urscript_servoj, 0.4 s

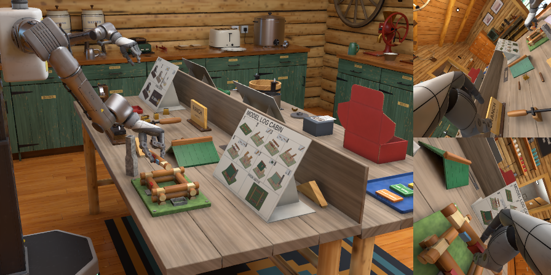R joints 9 99 -67 111 -21 -32 96, 440 -599 136, 10 -42 -90, 99 13 5, 11, tips 15 31 134, 17 69 136, 7 48 68, -12 47 60. L joints 23 69 -22 131 67 -44 -5, 583 249 342, 38 -16 -91, -47 82 -34, 20, tips 14 -25 134, 16 -76 135, 7 -47 80, -11 -43 71. Torso joints 852. Base. Camera 15 -2083 729, 36 87 -32, 92 -38 0
servoj([0.1562, 1.7201, -1.1727, 1.9359, -0.3721, -0.5613, 1.6678]) # right
rq_move(227) # right
set_thumb([0.015, 0.031, 0.134]) # right
set_index([0.017, 0.069, 0.136]) # right
set_middle([0.007, 0.048, 0.068]) # right
set_ring([-0.012, 0.047, 0.060]) # right
servoj([0.3928, 1.2121, -0.3860, 2.2918, 1.1752, -0.7710, -0.0929]) # left
rq_move(206) # left
set_thumb([0.014, -0.025, 0.134]) # left
set_index([0.016, -0.076, 0.135]) # left
set_middle([0.007, -0.047, 0.080]) # left
set_ring([-0.011, -0.043, 0.071]) # left
set_torso([0.852])
set_base([0.000, 0.000, 0.0000])

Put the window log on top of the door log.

servoj([0.0773, 1.6685, -1.1583, 1.8066, -0.4315, -0.5611, 1.8042]) # right
rq_move(255) # right
set_thumb([0.016, 0.048, 0.129]) # right
set_index([0.019, 0.051, 0.130]) # right
set_ring([-0.011, 0.046, 0.060]) # right
servoj([0.3934, 1.2121, -0.3863, 2.2906, 1.1759, -0.7712, -0.0937]) # left
rq_move(205) # left
set_thumb([0.015, -0.026, 0.134]) # left
